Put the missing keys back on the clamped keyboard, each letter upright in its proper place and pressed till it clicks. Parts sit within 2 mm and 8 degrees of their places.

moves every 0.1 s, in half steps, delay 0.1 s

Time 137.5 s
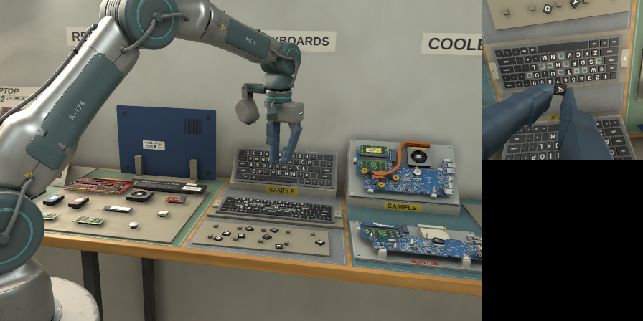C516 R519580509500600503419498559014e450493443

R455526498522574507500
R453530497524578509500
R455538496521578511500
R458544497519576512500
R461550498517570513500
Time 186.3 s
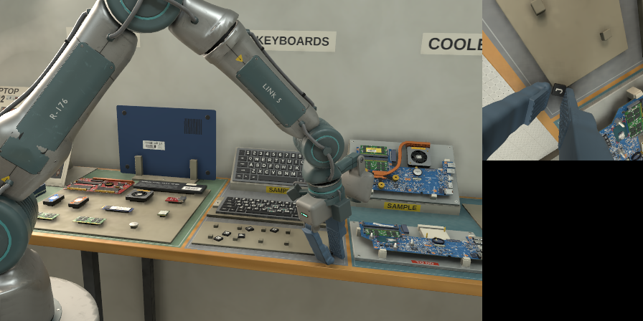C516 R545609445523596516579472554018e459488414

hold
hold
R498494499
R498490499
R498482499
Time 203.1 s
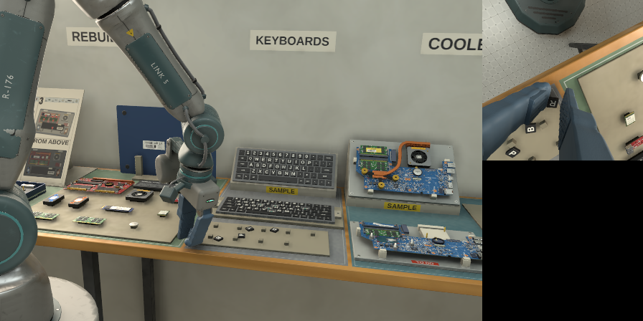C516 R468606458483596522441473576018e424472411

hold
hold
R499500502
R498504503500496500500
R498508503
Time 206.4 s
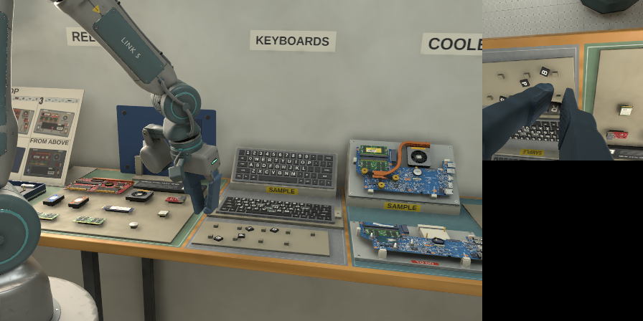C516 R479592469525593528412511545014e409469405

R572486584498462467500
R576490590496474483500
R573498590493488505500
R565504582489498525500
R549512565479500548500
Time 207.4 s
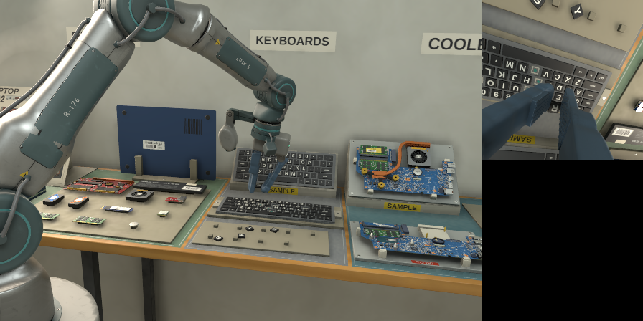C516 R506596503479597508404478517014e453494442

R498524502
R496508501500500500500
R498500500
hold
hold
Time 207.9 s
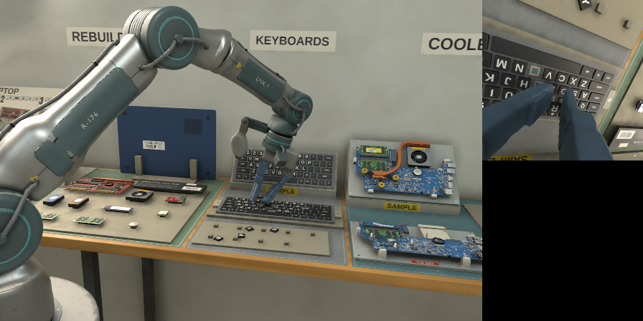C516 R507603505469595503406469516014e460502447

R498500498
R496502501502500500500
R496506501
R498506498
R500506498
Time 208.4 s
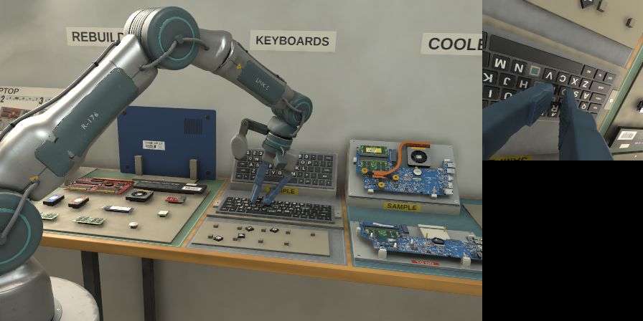C516 R507604505469595504406469516014e460503447

R500504500
R498502500
hold
hold
hold
R498498498500500500504
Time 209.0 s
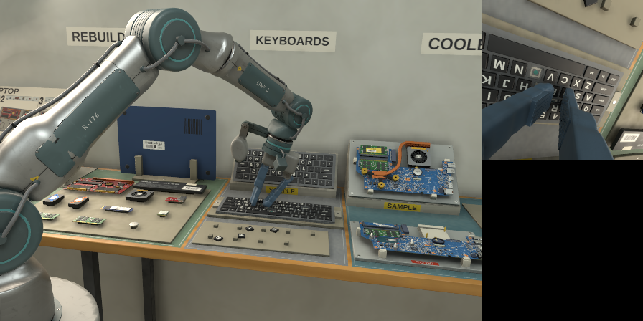C516 R507605505470595504406469516014e460503447

hold
hold
hold
hold
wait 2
R500496500
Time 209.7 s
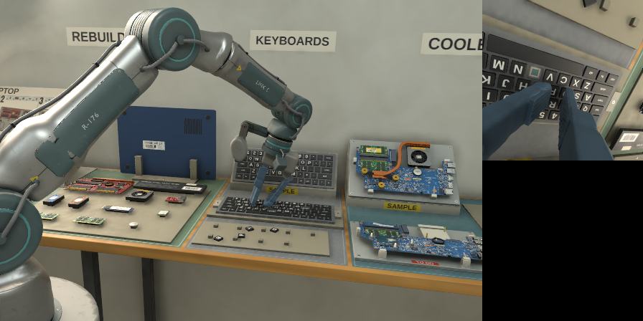C516 R507605505469595504406469516017e460503447

R500492498498500498500
R506490497490500489500
R512490496482498479500
R512492496480496477500
R510494496483496481500
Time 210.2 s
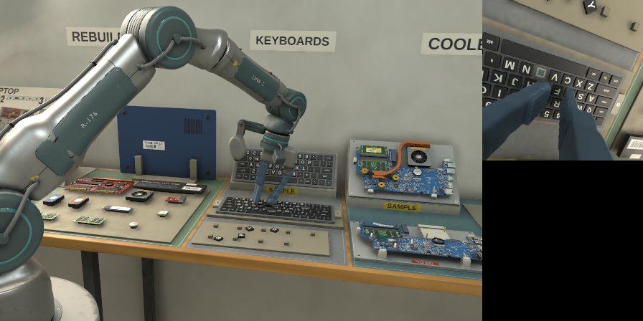C516 R509604505479598495404480517018e458502448

R506500497490498489500
R500506498
R497512496
R498514498
R498510498
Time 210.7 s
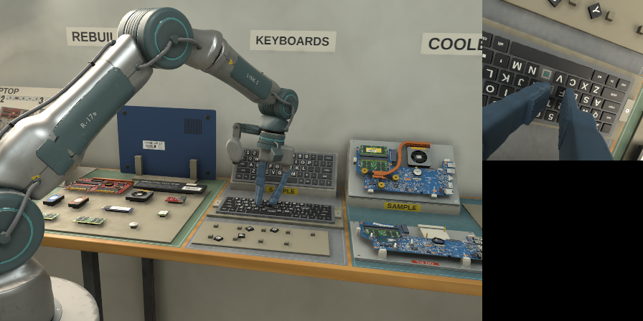C516 R510605504486598489402488517018e456503451

hold
R498498498
R498490498
R498480498
R496476499
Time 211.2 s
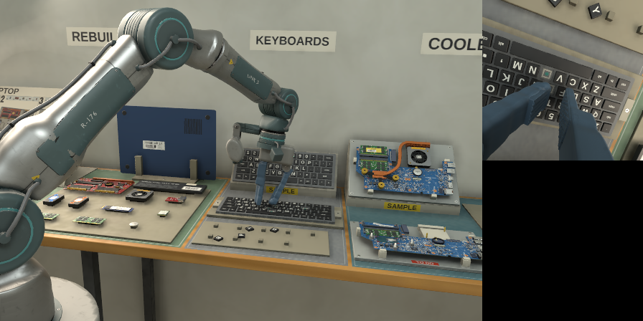C516 R510604504485598489402487517018e456502450

R498484498
R498494498
hold
hold
R501478494503504495500
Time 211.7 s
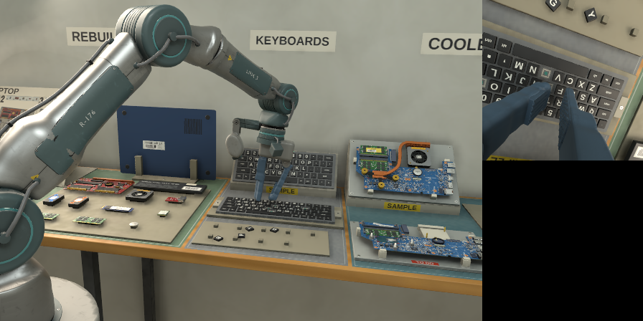C516 R510602504485598489402487517018e456502450

R504462489512510486500
R511460478529520469500
R518470468546530452500
R521480452550540451500
R520490437545548461500
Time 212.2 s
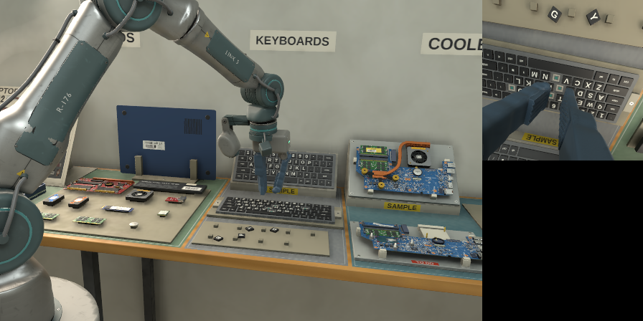C516 R514595499512598514406507534018e445487437

R515502428522556496500
R508510422500558531500
R504522430487554554500
R496532443484548558500
R494538462489534541500
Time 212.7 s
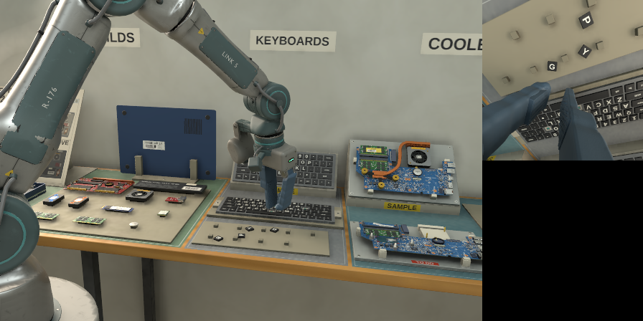C516 R516598480506599514436493576018e443482426

R496538479494518518500
R495524489
R497506498500502500500
hold
hold
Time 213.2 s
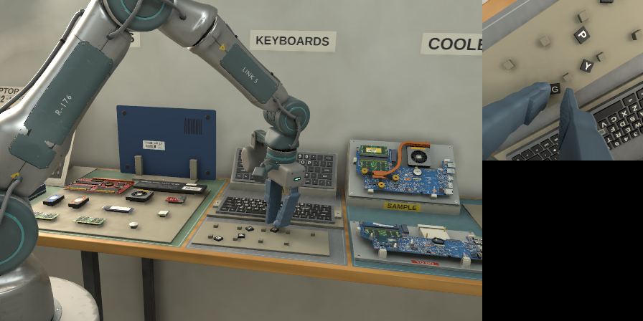C516 R516605476494599511447488584018e452487428

R498502499500500500494
R498504499
R498506499
R497508501500502500500
R497508501
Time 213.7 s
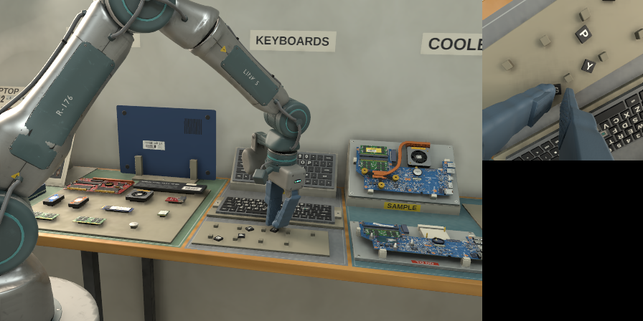C516 R516606476494599511448488584012e452487428

R498506499
R501500494500506500500
R503498488500516500500
R506496478500526500500
R507498467498524499500
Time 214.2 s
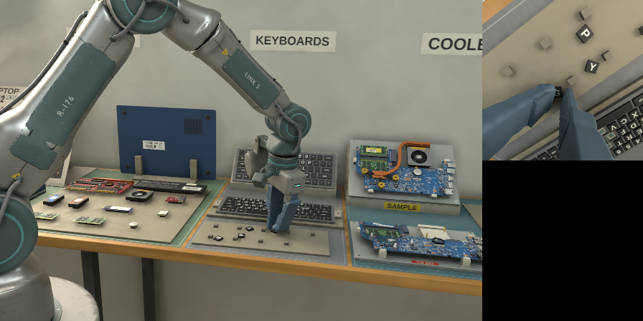C516 R517608474494599511455487589012e453488428

R505498467498494499500
R502498470500458500500
R503498475500438500500
R505498477500436500500
R513496477500442500500
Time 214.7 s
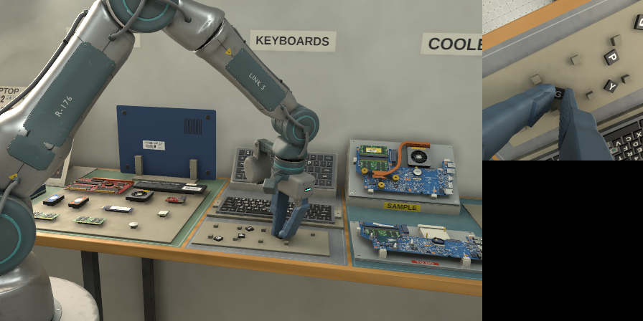C516 R519608466492599509434488574012e454487425

R524496479499452499500
R534498478
R539498479500502500500
R539496475500522500500
R537496476500530500500
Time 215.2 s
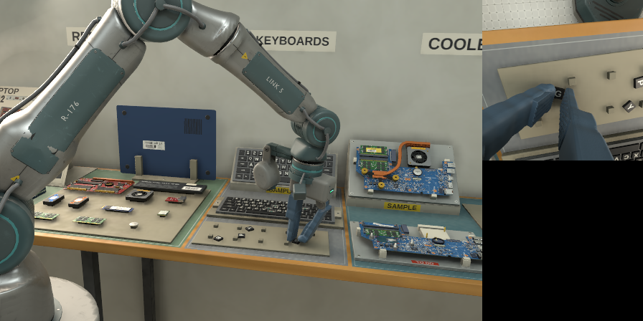C516 R528608460490599507421487559012e461491423

R532498476500530500500
R526498478499526498500
R518498484499518499500
R510498490500512500500
hold
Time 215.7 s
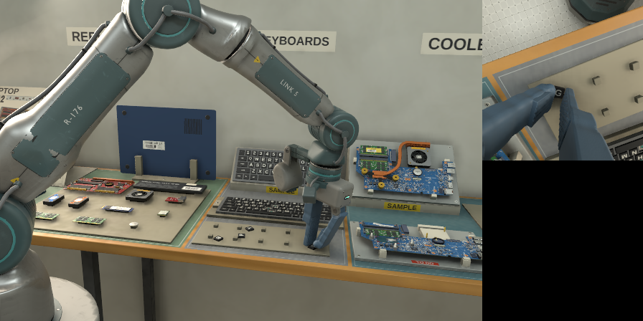C516 R535608455491599509434488574012e464493421

hold
hold
R501496496500490497506
R504496493500482497500
R507496490500482497500
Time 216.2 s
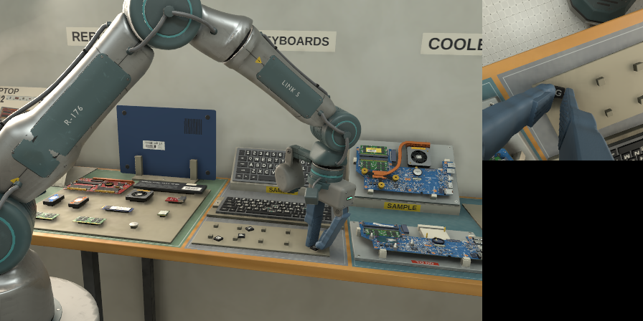C516 R536608454492599508430488570015e464493421

R509498489500486500500
R509498489500494500500
R509498492500502500500
R507496493499508499500
R507498493499510499500
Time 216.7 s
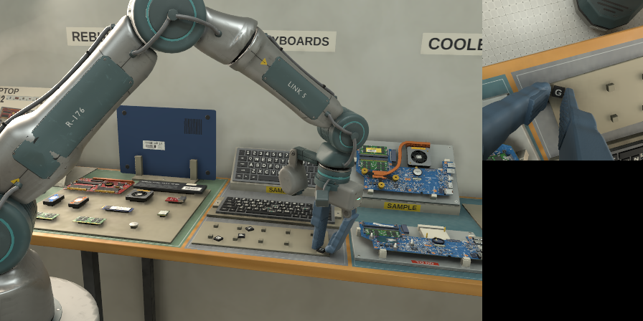C516 R538608452491599508427488567018e466494420

R506498492501512499500
R506498492501514499500
R507496493500516500500
R505496494500516500500
R504498495500514500500
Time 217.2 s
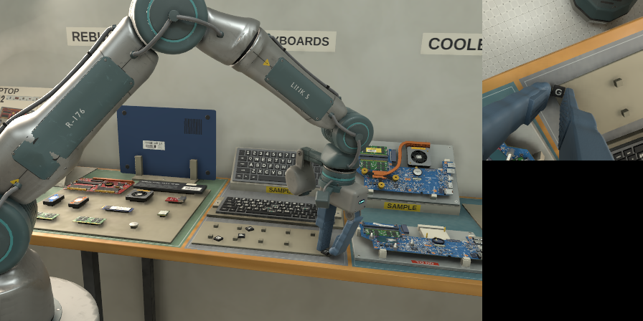C516 R541608450493599509436488576018e467495419

R501496496500510500500
R498490499500508500500
R497484500503516500500
R498486499504544501500
R502492494508572503500
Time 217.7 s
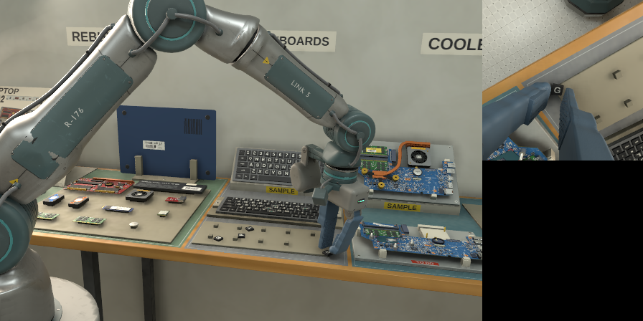C516 R541606449494599511449487585018e466494418

R505498491511588501500
R505500491511594499500
R505498493510594500500
R508496492512594498500
R508498490511592496500
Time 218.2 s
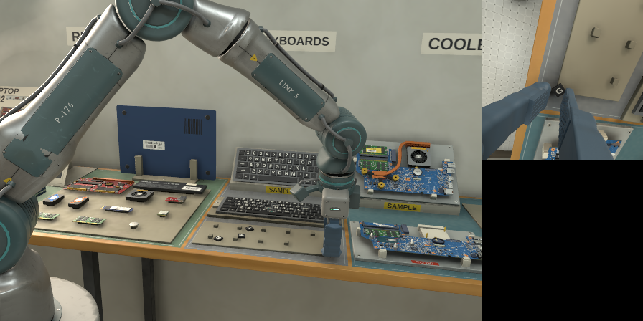C516 R543606447507598520529479593018e462490414

R505498491509586494500
R503498493506566494500
R502496496503544495500
R500496497501524499500
R498496499
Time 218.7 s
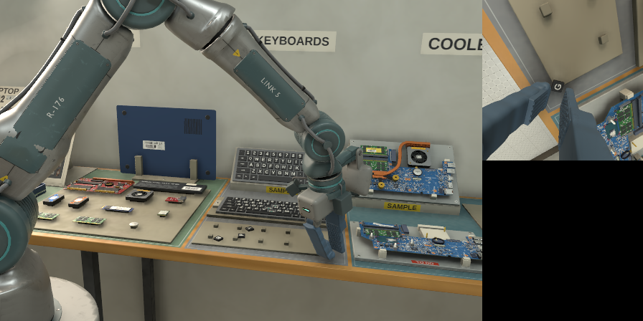C516 R545606445523596517576472558018e457486413

hold
hold
R498500499
R500504500
R500508500
R499510502
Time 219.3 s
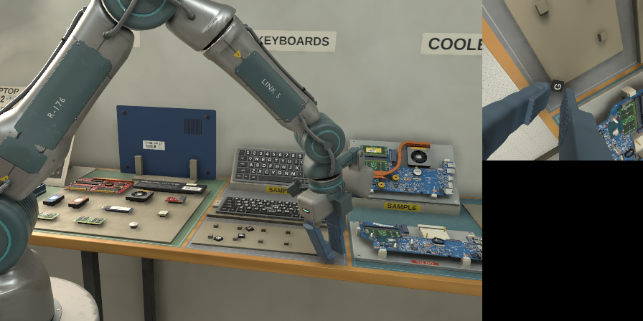C516 R546607445523596516577472557018e457487414

R497510500
R497508500
hold
hold
R498500499500500500494
hold
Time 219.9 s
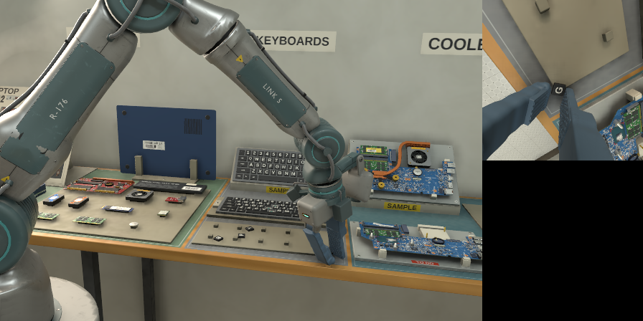C516 R546609445523596516577472557018e459488414

hold
hold
R500496500
R500492500
R497486500
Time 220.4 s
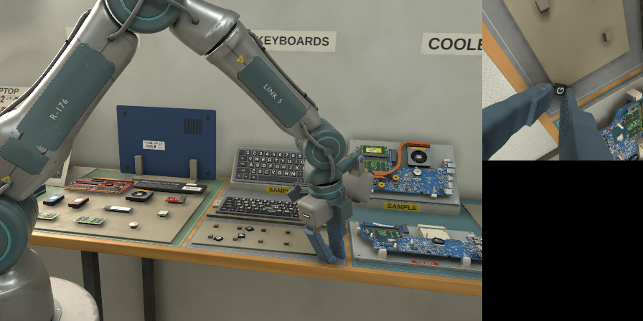C516 R546609445522596516577472557014e459488414

R496476499
R496472499
R498480499
hold
hold
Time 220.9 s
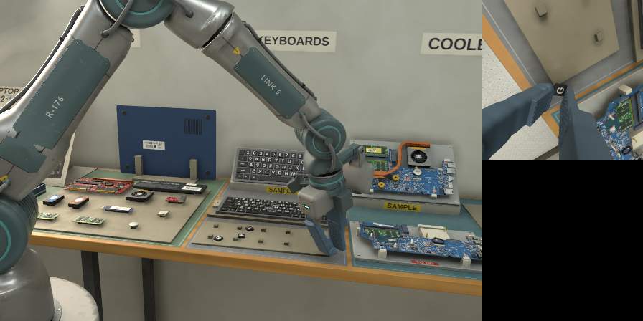C516 R546605445523596516577472557014e457486414

R497498500
R497494500500498500500
R495478504498492499500
R494462511495482496500
R491454521490462487500
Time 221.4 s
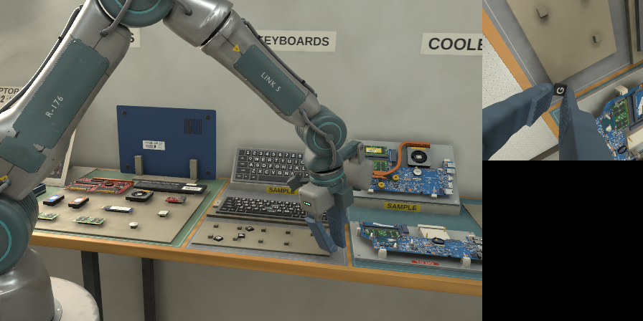C516 R545601446522596516573472563014e455485413

R490456533484440476500
R488460539479428464500
R487470542477426460500
R484476545477424458500
R484482549474424458500
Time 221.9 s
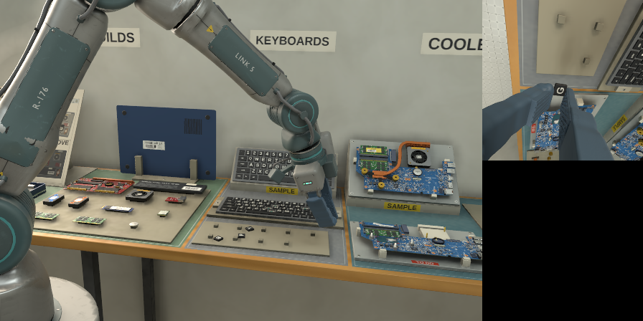C516 R543593457541589519510475596014e444479415

R482484551470422463500
R476488553467422469500
R474490551466422473500
R471494551464424476500
R470494552462424477500
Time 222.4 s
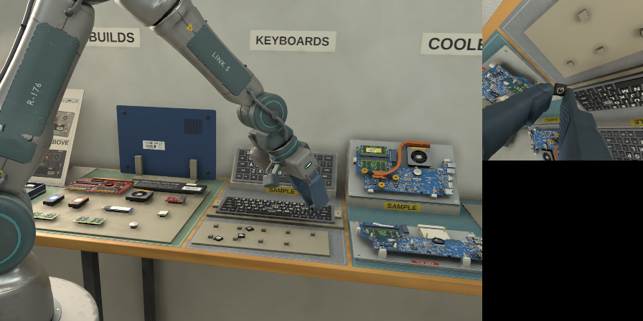C516 R538590469549583526444507583014e439478417

R470494554462422476500
R468496551461422477500
R466496551460424476500
R465498550462424479500
R464500547459424485500
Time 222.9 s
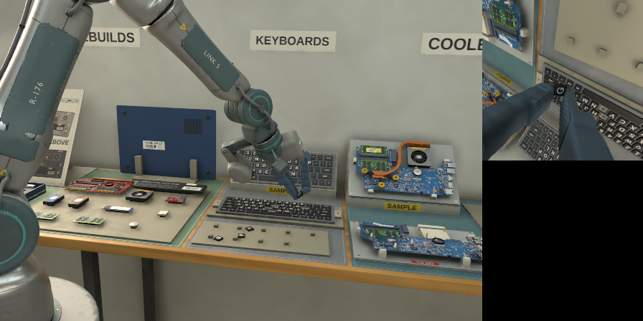C516 R529590485546583531411545509014e436478422

R465502541454424496500
R465504537449426509500
R465508532444428517500
R465512527444430524500
R466514523443432531500
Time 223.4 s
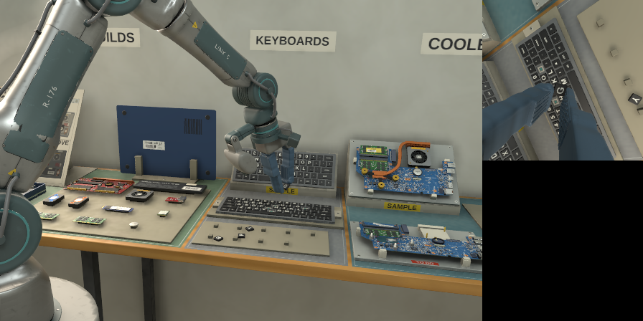C516 R520592494523596515426527438014e440481429

R465516519443436534500
R467524516446440535500
R472532515453446535500
R480538509469462525500
R487536504487480511500
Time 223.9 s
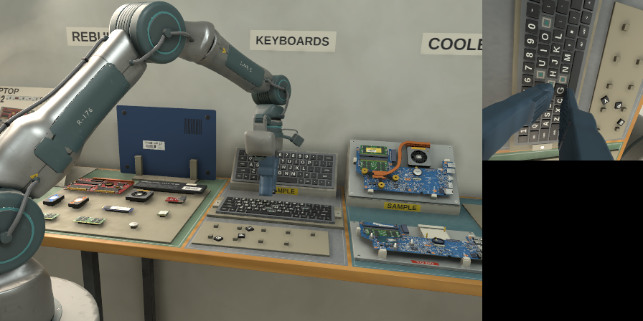C516 R512600500494596471475471408014e454503454

R492520500497492503500
hold
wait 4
R500498498
hold
R500498498
